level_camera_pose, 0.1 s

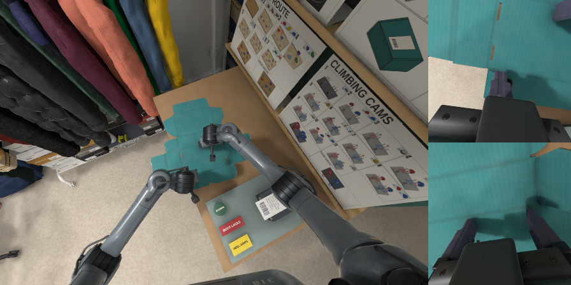R -21 838 318, -5 98 19, 96 0 27, 89. L -119 798 147, -8 96 28, 96 0 27, 0. Base. Head -9 69. Camera 855, 0 93 36, 100 0 0
R495710329495598519596500527089 L470700287492596528596500527000 B500500500 E500500

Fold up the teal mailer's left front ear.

R496713328496598519596499527090 L467697287492596528596500527000
